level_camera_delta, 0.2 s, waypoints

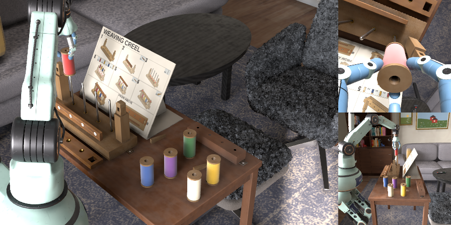R -379 961 1734, 0 100 0, -55 0 83, 39, tips 0 -27 146, 24 14 146, -24 14 146. Base. Camera 1229, 0 58 82, 100 0 0

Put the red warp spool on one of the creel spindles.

R500540500500501500485t500513495i482490492m519491492 B500500500
